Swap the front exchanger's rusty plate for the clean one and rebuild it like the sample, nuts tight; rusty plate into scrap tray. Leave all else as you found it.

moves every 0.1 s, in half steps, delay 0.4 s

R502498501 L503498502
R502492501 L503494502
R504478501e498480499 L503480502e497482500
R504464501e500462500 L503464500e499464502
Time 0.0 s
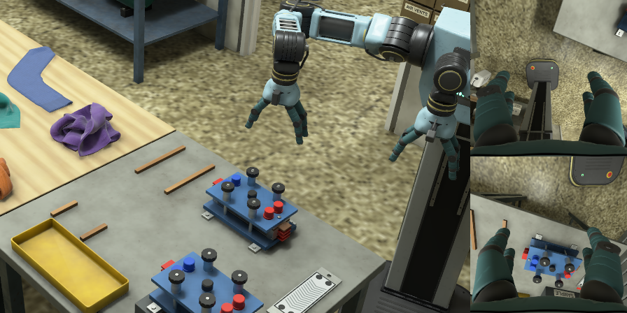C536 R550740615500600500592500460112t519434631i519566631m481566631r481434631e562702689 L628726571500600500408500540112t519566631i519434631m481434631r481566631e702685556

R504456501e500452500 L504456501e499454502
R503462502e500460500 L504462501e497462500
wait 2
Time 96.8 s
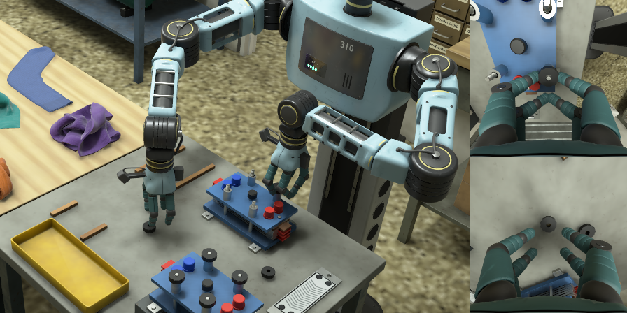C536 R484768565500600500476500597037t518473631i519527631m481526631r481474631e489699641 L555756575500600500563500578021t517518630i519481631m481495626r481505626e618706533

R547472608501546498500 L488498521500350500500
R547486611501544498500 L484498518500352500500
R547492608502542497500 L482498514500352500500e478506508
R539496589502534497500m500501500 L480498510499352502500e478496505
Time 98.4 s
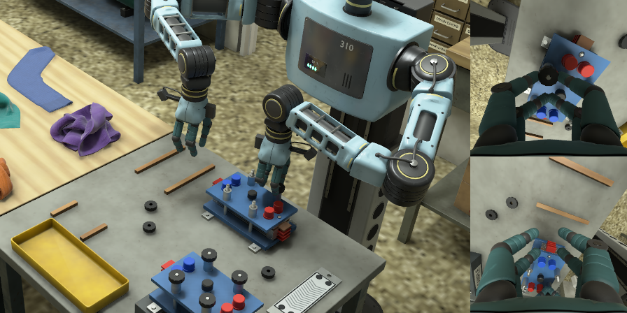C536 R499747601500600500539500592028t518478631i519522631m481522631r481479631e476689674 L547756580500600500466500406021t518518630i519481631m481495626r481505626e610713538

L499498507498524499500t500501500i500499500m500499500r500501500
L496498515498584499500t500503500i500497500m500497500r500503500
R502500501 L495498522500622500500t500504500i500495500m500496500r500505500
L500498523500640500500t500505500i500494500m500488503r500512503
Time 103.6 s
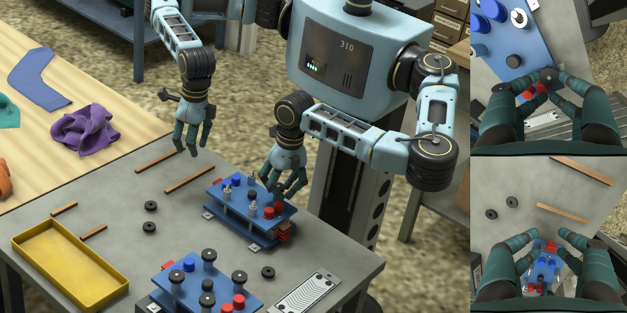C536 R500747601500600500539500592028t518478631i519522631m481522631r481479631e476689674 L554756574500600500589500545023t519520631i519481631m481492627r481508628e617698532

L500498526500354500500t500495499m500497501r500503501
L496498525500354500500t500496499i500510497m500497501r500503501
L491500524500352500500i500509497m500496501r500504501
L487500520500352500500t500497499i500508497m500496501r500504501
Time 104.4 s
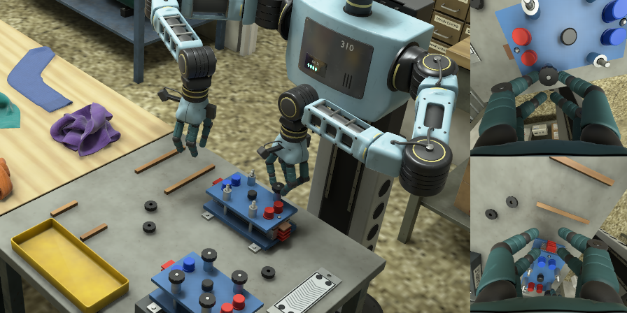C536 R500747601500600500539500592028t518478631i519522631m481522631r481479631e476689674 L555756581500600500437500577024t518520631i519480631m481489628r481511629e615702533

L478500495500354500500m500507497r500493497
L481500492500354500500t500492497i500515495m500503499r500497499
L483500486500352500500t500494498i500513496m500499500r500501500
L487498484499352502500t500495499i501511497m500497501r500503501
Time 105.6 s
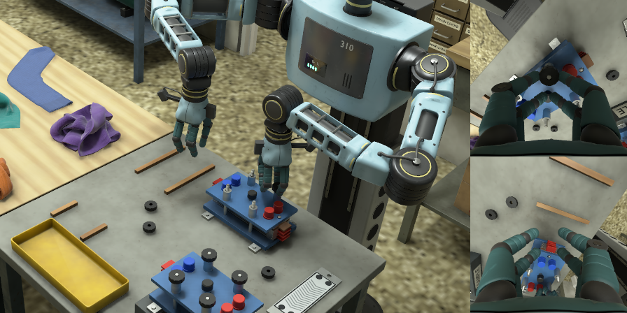C536 R500747601500600500539500592028t518478631i519522631m481522631r481479631e476689674 L547756577500600500522500402023t518520631i519481631m481491628r481509628e610712537

L496500518500608500500t500504500i500496500m500496501r500504501
L498498522499632502500t500506500i500494500m500490502r500511502
L501498524499644502500m500488502r500512502
L507498523500646500500t500501500i500498500m500489502r500511502
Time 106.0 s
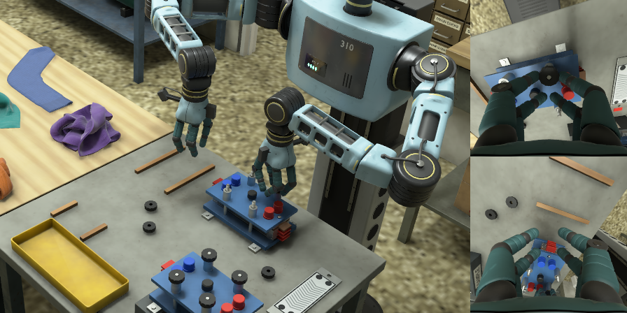C536 R500747601500600500539500592028t518478631i519522631m481522631r481479631e476689674 L547756576500600500550500414026t518521632i519480631m481490628r481509628e612713537

L513498523500648500500
L518500519500648500500m500496501r500504501
L520500516500648500500
L523500510500646500500m500498501
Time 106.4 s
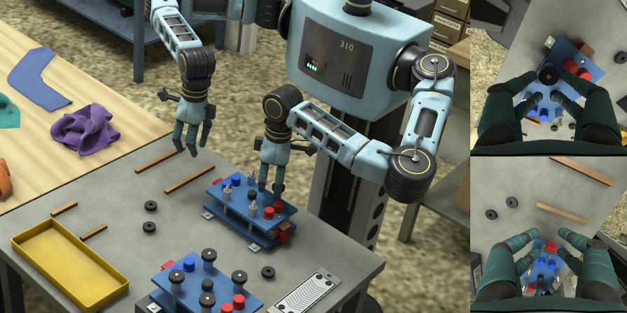C536 R500747601500600500539500592028t518478631i519522631m481522631r481479631e476689674 L547756579500600500486500401035t518526632i519475631m481483629r481517629e610710537

L523498506500646500500
L526498500500646500500r500501500
L527498495500648500500
L523500490500648500500
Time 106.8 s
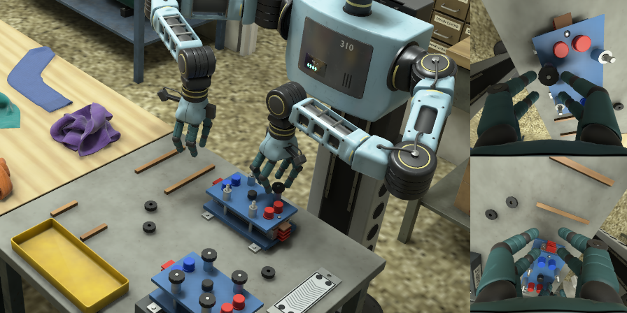C536 R500747601500600500539500592028t518478631i519522631m481522631r481479631e476689674 L550756583500600500408500460035t518526631i519474631m481476631r481524631e609707536

L520500488500646500500
L516500482500646500500
L513498480500646500500
L507498478500648500500
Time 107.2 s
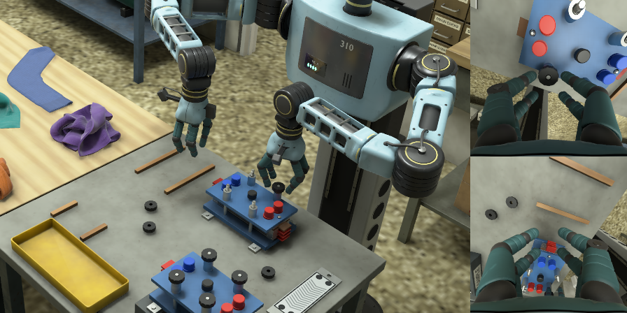C536 R500747601500600500539500592028t518478631i519522631m481522631r481479631e476689674 L554756583500600500411500546035t518526631i519474631m481475631r481525631e612705534

L502498478500648500500
L496500479500648500500
L490500480500648500500
L486500482500648500500
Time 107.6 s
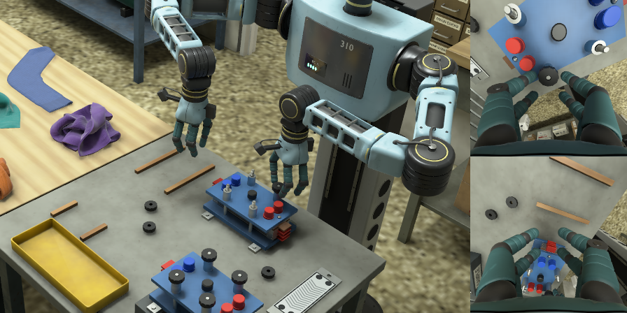C536 R500747601500600500539500592028t518478631i519522631m481522631r481479631e476689674 L556756579500600500480500598035t518526631i519474631m481475631r481525631e616702533

L483498486500646500500
L482498491500646500500e487484500
L480500497500646500500e480484502
L480500500499636502500t500494500i500506500m500506500r500495500
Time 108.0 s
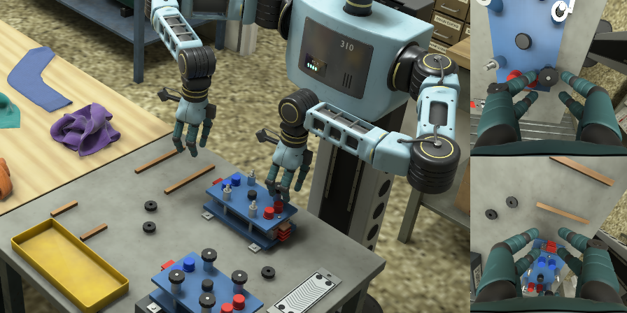C536 R500747601500600500539500592028t518478631i519522631m481522631r481479631e476689674 L555756576500600500564500577035t518526631i519474631m481475631r481525631e618700532

L483498505500616500500
L489498504500582500500t500494500i500506500m500506500
L495498503500544500500t500498499i500502499m500502499r500499500
L499500502t500490496i500514495m500513495r500488496
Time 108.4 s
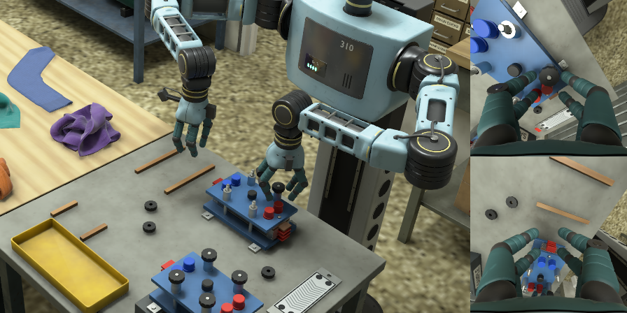C536 R500747601500600500539500592028t518478631i519522631m481522631r481479631e476689674 L551756574500600500600500499035t518525631i519475631m481475631r481525631e616697532

Lt500483493i500525489m500524489r500477490
Lt500480492i500529486m500527487r500473487
Lm500518491r500482491
L504498501500486500500t500482494i500526489m500510496r500490496
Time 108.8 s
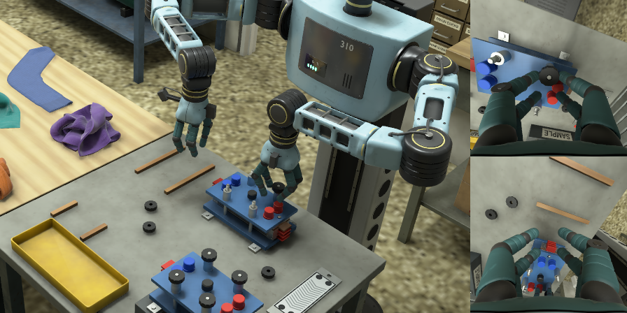C536 R500747601500600500539500592028t518478631i519522631m481522631r481479631e476689674 L549756574500600500590500456026t518521632i519479632m481481631r481520631e613696533

L508498499500458500500t500484495i500523491m500507497r500492497
L514498498500422500500t500486495i500521491m500506497r500494497
L518498499500390500500t500487496i500519493m500503499r500496499
L523498503500368500500t500490497i500515495m500501500r500499500
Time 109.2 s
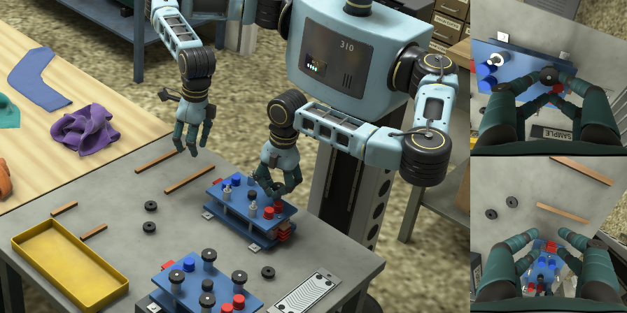C536 R500747601500600500539500592028t518478631i519522631m481522631r481479631e476689674 L549756574500600500589500455022t518519630i519481631m481495625r481506626e613696533

L525498507500356500500t500491498i500513496m500498501r500501501
L521498512500352500500t500492498i500512496m500497501r500502501
L520498516500352500500t500494498i500510497m500496501r500504501
L515500520500352500500t501495499i500508498m500495502r500505502
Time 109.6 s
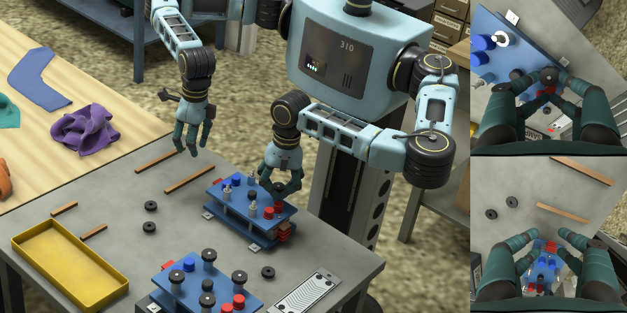C536 R500747601500600500539500592028t518478631i519522631m481522631r481479631e476689674 L552756574500600500600500502022t518520631i519481631m481495626r481507627e615697532

L513500523500354500500t501496499i500507498m500495502r500506502e496508502
L506498525500354500500r500504501
L501498524500352500500t500495499
L496500525500352500500i500509498m500499500r500500499
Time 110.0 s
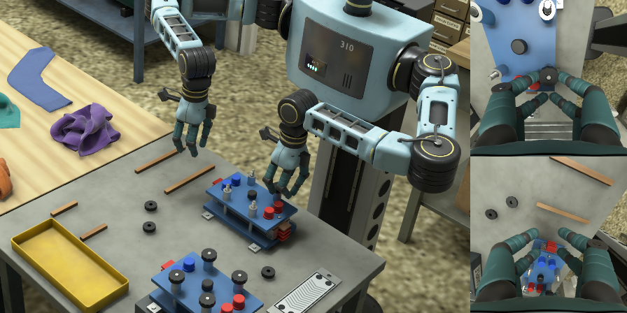C536 R500747601500600500539500592028t518478631i519522631m481522631r481479631e476689674 L555756576500600500562500579023t518520631i519480631m481492628r481510628e618699532

L491500524500352500500t500494498i500511496m500502499r500497499
L487500520500352500500
L482500516500352500500
L480500512500352500500
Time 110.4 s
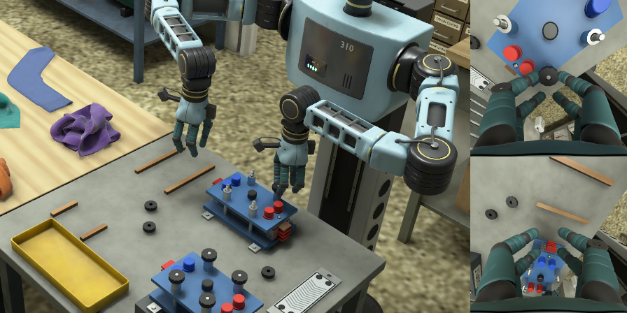C536 R500747601500600500539500592028t518478631i519522631m481522631r481479631e476689674 L556755579500600500489500599024t519520631i519480631m481488629r481514629e617701532

L479498507500354500500t500494498i500512496m500502499r500498499
L479498501500354500500t500493498i500513496m500503499r500498499
L480498497500352500500i500514495r500497499
L481498492499352502500i500515495
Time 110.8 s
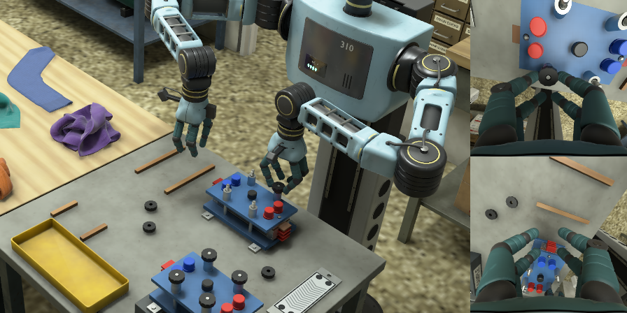C536 R500747601500600500539500592028t518478631i519522631m481522631r481479631e476689674 L553756583500600500410500543023t518519631i519480631m481489628r481512628e613704534

L484500488499352502500i500514496r500499500
L487498484500354500500i500513496
L490498480500354500500i500512496m500499500r500502500e503510502
L496498479500352500500t500494498i500511497m500498501r500502501e507508501
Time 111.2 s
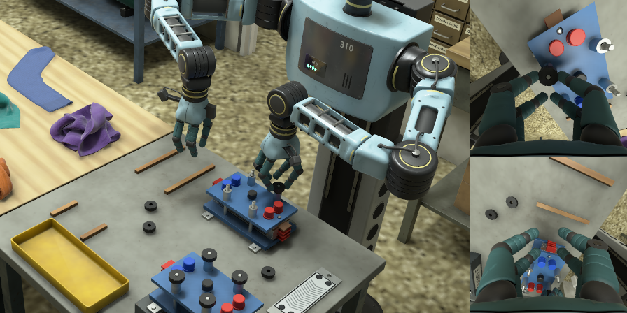C536 R500747601500600500539500592028t518478631i519522631m481522631r481479631e476689674 L550755583500600500405501467023t518519631i519480631m481491628r481510628e609707536

L502500478500352500500i500510497r500503501
L505500481500364500500
L508498483500386500500t500493498i500511496m500501500r500501500
Lt500496499i500506498m500501500r500499500
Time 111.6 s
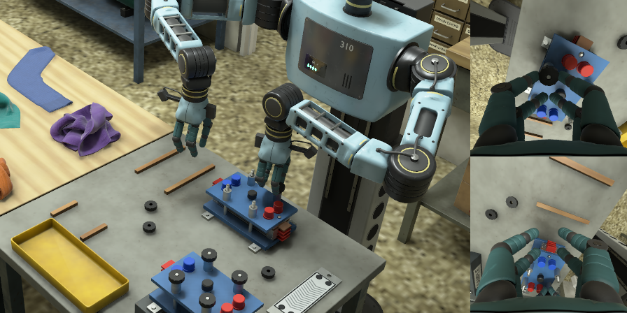C536 R500747601500600500539500592028t518478631i519522631m481522631r481479631e476689674 L547755579500600500477500403023t518520631i519480631m481492628r481510628e609710537

L502498501500496500500t500501500i500501500
L497500510500560500500t500502500i500498500m500497500r500501500
L495500519499608502500t500504500i500496500m500495500r500504500
L497500523499634502500t500505500i500494500m500489501r500509501
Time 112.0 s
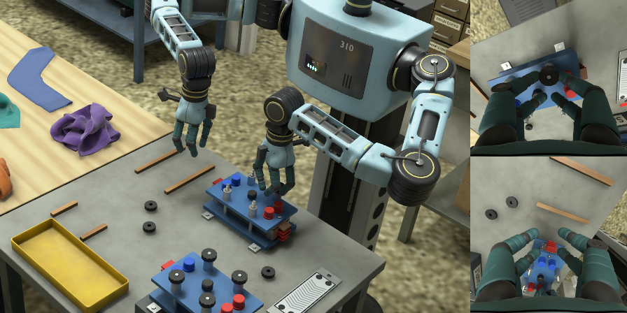C536 R500747601500600500539500592028t518478631i519522631m481522631r481479631e476689674 L548755576500600501552500414024t518520631i519480631m481491628r481512628e612712536

L501498524500644500500t500505500i500496500m500488502r500510502
L508498522500646500500t500501500i500498500m500490502r500509502
L514498521500646500500m500493502r500507502
L518498519500646500500
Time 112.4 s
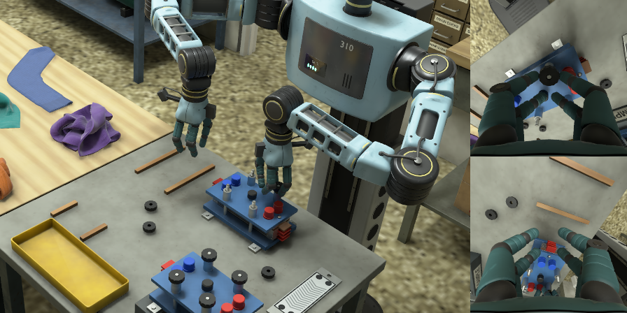C536 R500747601500600500539500592028t518478631i519522631m481522631r481479631e476689674 L547755577500600500528500404028t518523631i519478631m481489628r481512628e611711537

L520500516500646500500m500497501
L523500510500648500500r500502500
L523500506500648500500
L526500500500648500500r500501500
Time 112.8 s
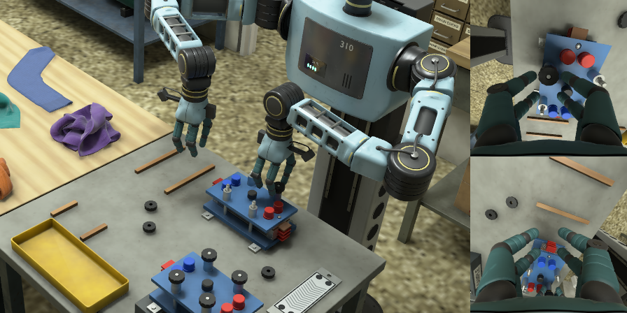C536 R500747601500600500539500592028t518478631i519522631m481522631r481479631e476689674 L548755581500600500435500424035t518526631i519475631m481477630r481523631e609708536

L527498495500646500500
L523498490500646500500
L520498488500646500500
L515500484500648500500
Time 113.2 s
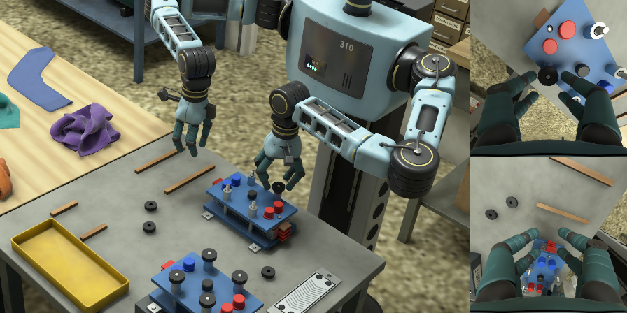C536 R500747601500600500539500592028t518478631i519522631m481522631r481479631e476689674 L551755583500600500400500492034t518525631i519475631m481475631r481525631e610706535

L513500480500648500500
L507500478501648498500
L501498476500646500500
L496498479500646500500e509482495
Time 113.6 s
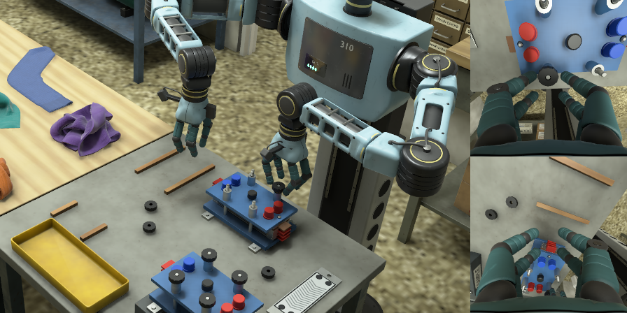C536 R500747601500600500539500592028t518478631i519522631m481522631r481479631e476689674 L555755581500600500440500580034t518525631i519475631m481475631r481525631e614703534

L492500481500646500500e502480497
L487500484500648500500
L483500486500648500500
L482498491500648500500
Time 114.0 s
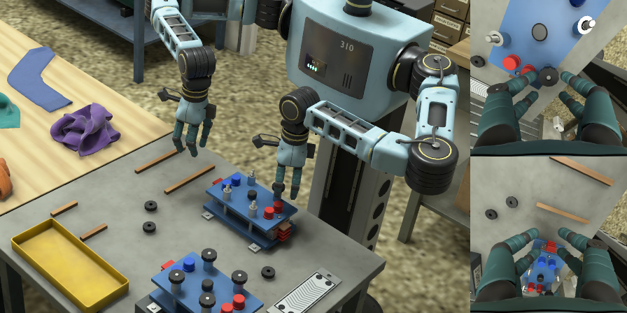C536 R500747601500600500539500592028t518478631i519522631m481522631r481479631e476689674 L556755577500600500524500597034t518525631i519475631m481475631r481525631e617701532

L479498494500648500500
L480498500500636500500t500495500i500506500m500505500r500495500
L483498505500614500500
L489498504500582500500t500495500m500505500
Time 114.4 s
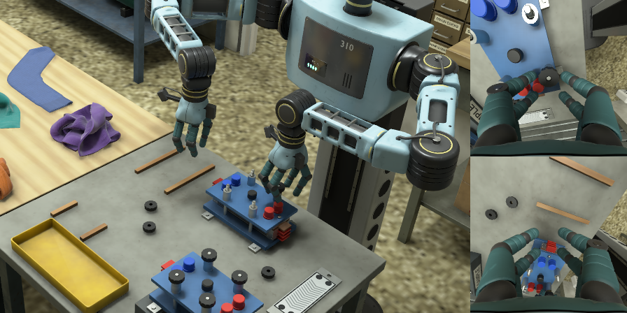C536 R500747601500600500539500592028t518478631i519522631m481522631r481479631e476689674 L554756575500600500586500552034t518525631i519475631m481475631r481525631e617698532

Lt500499500i500501500m500501500r500499500
L499500502500518500500t500489496i500516494m500516494r500485495
Lt500479491i500530485m500529485r500471486
Lt500476489i500535480m500533481r500467482
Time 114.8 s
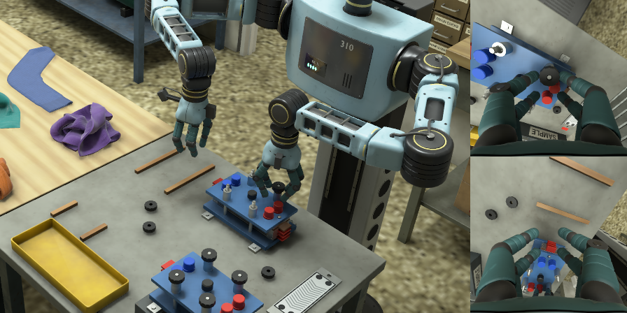C536 R500747601500600500539500592028t518478631i519522631m481522631r481479631e476689674 L550755574500600500596500472028t518522631i519478631m481478631r481522631e614696533

Lt500479491i500531484m500519489r500481489
L504498501499484502500t500481493i500528487m500512495r500488494
L508498499499456502500t500483494i500526489m500510496r500490496
L514498498500422500500t500484495i500524490m500508497r500491497
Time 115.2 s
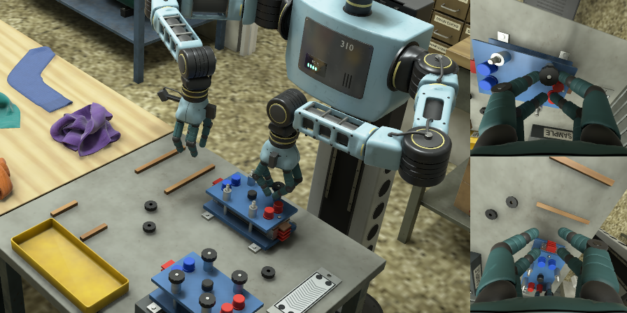C536 R500747601500600500539500592028t518478631i519522631m481522631r481479631e476689674 L549755574501600500589499454022t518520630i519481630m481495625r481506626e613696533

L520498500500388500500t500485495i500523491m500507497r500493497
L523498503500366500500t500486496i500520492m500505498r500494498
L525498507500356500500t500488497i500518494m500503499r500497499
L521498512500354500500t500490497i500515495m500501500r500499500e512506497
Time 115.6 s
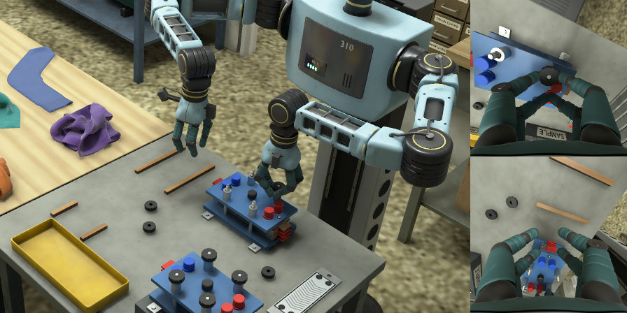C536 R500747601500600500539500592028t518478631i519522631m481522631r481479631e476689674 L550755574500600500595500468022t518519630i519481631m481495626r481506626e614696533

L520500516500354500500t501492498i500513496m500498501r500502501e510504497
L515500520500352500500t501494498i500510497m500496502r500504501
L510500523500352500500t501496499i500508498m500494502r500506502
L506500525500352500500t500497499i500507498m500494502r500506502
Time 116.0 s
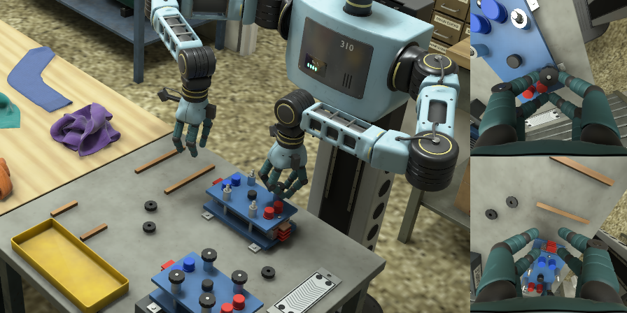C536 R500747601500600500539500592028t518478631i519522631m481522631r481479631e476689674 L554755574500600500590500544023t518519631i519481631m481494627r481507627e617698532

L500500526500352500500i500506498m500494501r500505501
L496500525500352500500t500496499i500508498m500498501r500502501
L491500524500352500500t500494498i500511496m500502499r500498499
L487500520500352500500t500491497i500516494m500508497r500493497
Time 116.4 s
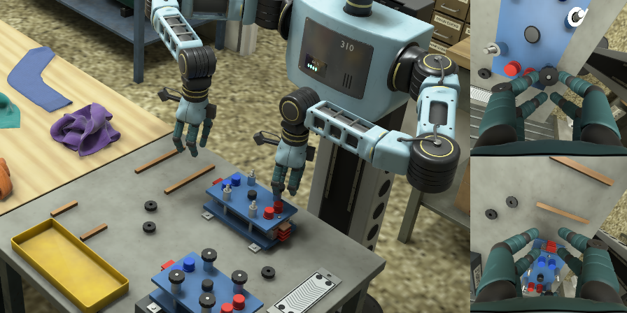C536 R500747601500600500539500592028t518478631i519522631m481522631r481479631e476689674 L556755577500600500522500598024t519520631i519480631m481490629r481511629e617699532

L482500516500354500500t500490497i500517494m500508497r500492497
L480500512500354500500
L479498507500352500500t500491498i500515495m500502499r500497499
L479498501500352500500t500493498i500514495m500499500r500501500
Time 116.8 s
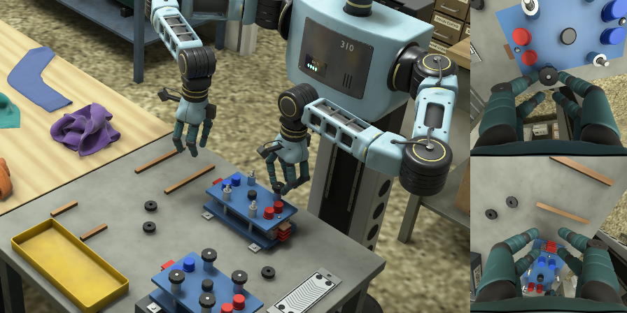C536 R500747601500600500539500592028t518478631i519522631m481522631r481479631e476689674 L555755581500600500446500584024t518520631i519480631m481487629r481514630e615702533

L478500495500352500500t500494498i500512496m500498501r500502501
L481500492499354502500t500495499i500511497m500497502r500504502
L484500488499354502500i500510497m500496501e492510507
L487498484500354500500m500497501r500503501e498508503
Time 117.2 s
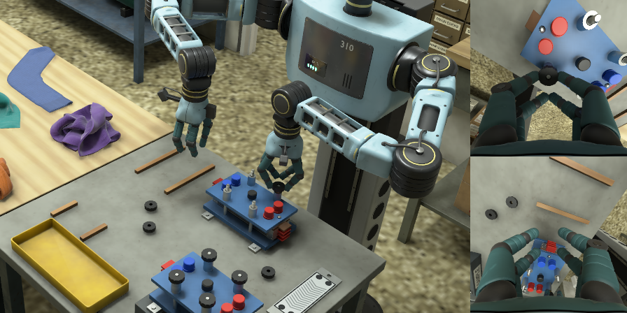C536 R500747601500600500539500592028t518478631i519522631m481522631r481479631e476689674 L551755583500600500400500500023t518519631i519480631m481493627r481508627e611705535

L490500480500352500500i500509498m500497501r500503501
L496500479500352500500t500495499i500508498
L502500478500352500500
L506500479500364500500m500499500
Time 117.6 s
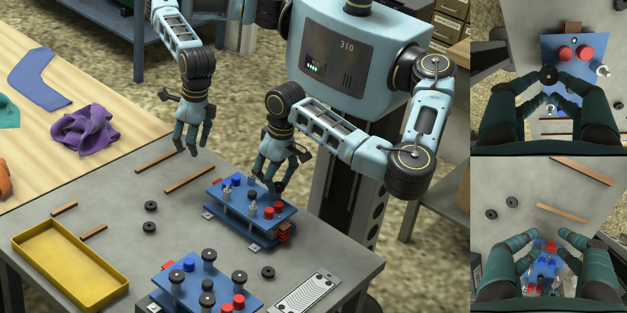C536 R500747601500600500539500592028t518478631i519522631m481522631r481479631e476689674 L548755581500600500437500422024t518520631i519480631m481490628r481511629e609708536

L508500483500384500500m500499500r500501500
L507498488500418500500t501496498i500507498m500498500r500502500
L505492494500454500500t501496499
L503490500r500501500
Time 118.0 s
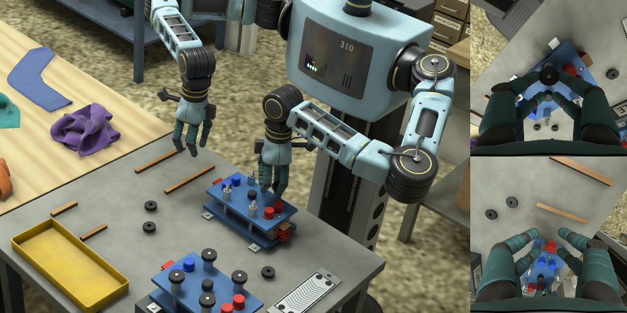C536 R500747601500600500539500592028t518478631i519522631m481522631r481479631e476689674 L547755578500600500521500402024t518520631i519480631m481488629r481513629e610710536

Lt500492498i500512496m500504499r500495499
Lt500489496i500517493m500510496r500490496
Li500517494m500509497
Lt500491497i500515495m500505498r500496498
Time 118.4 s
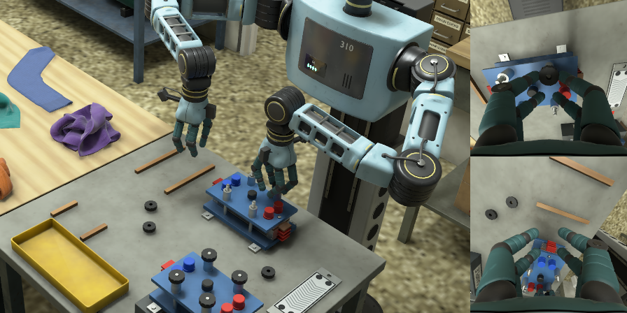C536 R500747601500600500539500592028t518478631i519522631m481522631r481479631e476689674 L548754575500600500563500422024t519520631i519480631m481487629r481514629e612712536

Lt500492498i500513496m500499501r500501501
R511498499 L503488500499502502500t500493498i500511496m500497501r500503501
R529498495 L503470500500504500500r500503501
R558500487 L509460479500528500500t500494498i500510497m500497501r500503501
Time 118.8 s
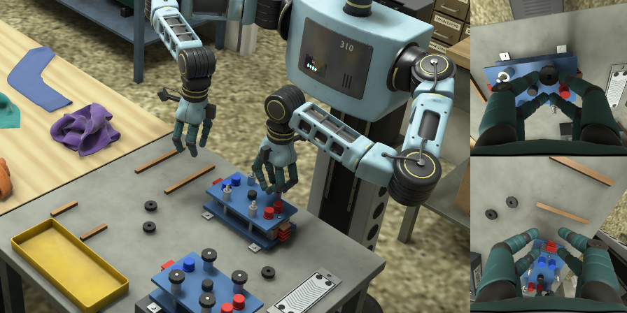C536 R500747601500600500539500592028t518478631i519522631m481522631r481479631e476689674 L548754576500600500563500423023t519520631i519481631m481493627r481507627e612712536

R590500479 L519468446500566500500i500509497r500503501
R613500472 L533484416500600500500i500511496r500501500
R626498469e522496410 L541496400500620500500t499492498i500512496m500501500r500499500
R629500469e530498404 L544514399500626500500t499491498i500514496m500503499r500496499
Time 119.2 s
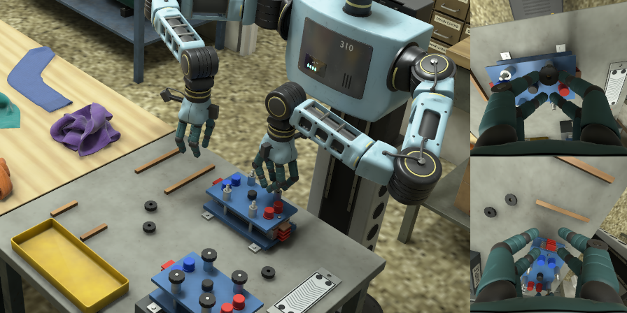C536 R501747600500600500539500592028t518478631i519522631m481522631r481479631e476689673 L548752575500600500563500422023t519520631i519480631m481491628r481509628e612711536

R629504469e538498403 L544534405499628502500t500490497i500515495m500505498r500495498
R611524475 L543562422499630502500t500491497m500503499r500497499e571506497
R585550483 L540588440497630500500t500493498i500512496m500499500r500501500e559514503
R551566490 L534606463497628500500t500494498i500510497m500497501r500503501
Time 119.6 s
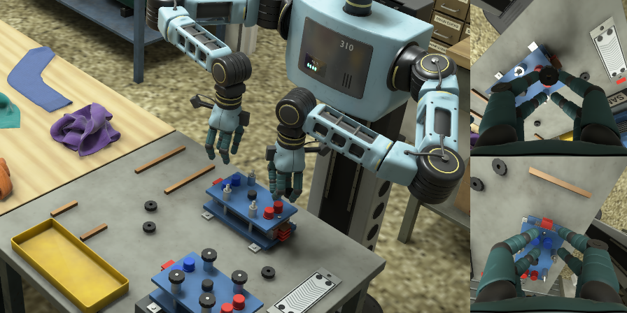C536 R521747595500600500539500592028t518478631i519522631m481522631r481479631e479689661 L553748561500600501508501400023t519520631i519480631m481490628r481511628e621706533

R524566499 L528616481497622500500t500495499i500509498m500495502r500505502
R506548502t500505500i500495500m500495500r500504500 L521606496498600499500
R500526503 L512580501500564500500i500510497m500498501r500502501
Ri500495500r500504500 L506552505499532502500
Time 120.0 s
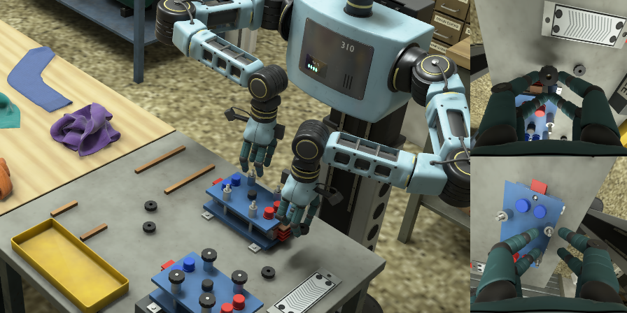C536 R540752591499600500539500592028t518478631i519522631m481522631r481479631e485689645 L560760547500600501435500424023t518520631i519480631m481492627r481508627e634706532

Rt500505500i500495500m500495500r500504500 L502526504499512502500i500509497m500499500r500501500
Ri500496500m500496500r500504500 Lt500497499i500504499
Rt500503499i500495499m500495499r500505499 Lt500499500i500499500m500501500r500499500
Rt500506498i500490496m500491497r500509497 L500498503t500502500i500498500m500498500r500502500
